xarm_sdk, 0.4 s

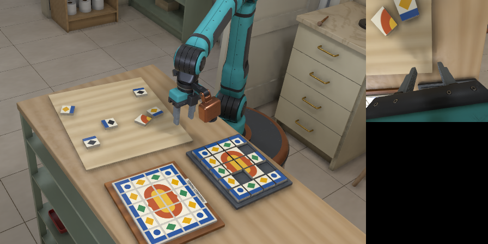R 609 187 933, 0 1 -100, -99 11 0, 53. Camera 1524 989 1824, -60 -53 -60, -71 70 9
arm.set_servo_cartesian([608.5, 186.5, 932.6, 179.9, 0.5, -96.1])
arm.set_gripper_position(408)

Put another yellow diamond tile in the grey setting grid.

arm.set_servo_cartesian([606.5, 65.3, 922.6, 180.2, 0.0, -92.6])
